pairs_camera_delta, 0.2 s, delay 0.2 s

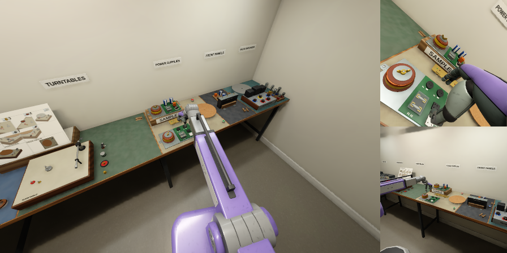R -57 -27 970, 0 70 72, -50 -62 61, 70, tips 15 5 122, 23 90 122, 7 90 123, -9 31 79, -18 32 70. Base. Camera 835, 0 -70 -72

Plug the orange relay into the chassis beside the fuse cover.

position x=+2 y=+0 z=+1 rotation rx=-0.1 ry=-0.1 rz=+0.1 grip=+1 thumb thumb_x=+0 thumb_y=-1 thumb_z=+0 index index_x=+0 index_y=+1 index_z=+0 middle middle_x=+0 middle_y=+0 middle_z=+0 ring ring_x=+0 ring_y=+0 ring_z=+0 little little_x=+0 little_y=+0 little_z=+1 | base forward=+37 left=-48 turn_left=-0.1
